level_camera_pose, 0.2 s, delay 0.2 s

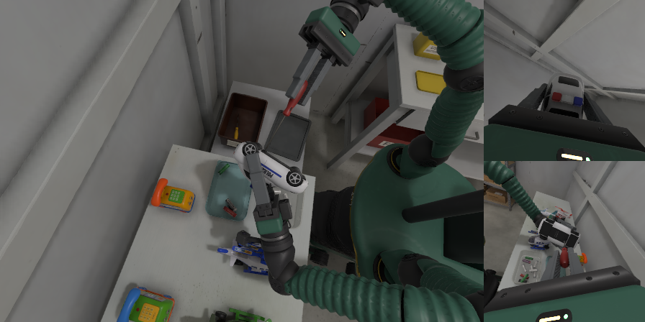R 131 349 294, -46 52 -72, -82 -55 13, 19. L 52 418 184, -26 -40 88, -25 -85 -46, 79. Base. Camera 734, 5 92 39, 100 -5 0
R533587324454552428418445513019 L513605296474460588475415454079 B500500500

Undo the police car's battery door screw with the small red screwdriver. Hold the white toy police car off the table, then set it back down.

R532587324454551428426522563000 L513604296474460588475415454069
